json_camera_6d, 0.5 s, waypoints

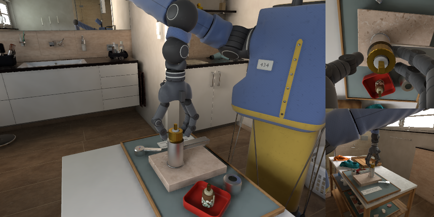R 41 78 697, 2 93 36, 90 -17 39, 57, tips 0 -41 177, 15 39 178, -15 39 178. Camera 1231, -1 -94 -35
{"arm": {"position": [0.041, 0.078, 0.697], "rotation": [-0.429, -0.319, 0.845, 0.903, -0.169, 0.394], "gripper": 0.057, "thumb": [0.000, -0.041, 0.177], "index": [0.015, 0.039, 0.178], "middle": [-0.015, 0.039, 0.178]}}

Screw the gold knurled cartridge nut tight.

{"arm": {"position": [0.043, 0.079, 0.696], "rotation": [-0.989, -0.034, 0.143, 0.146, -0.357, 0.923], "gripper": 0.058, "thumb": [0.000, -0.041, 0.177], "index": [0.015, 0.040, 0.178], "middle": [-0.015, 0.039, 0.178]}}
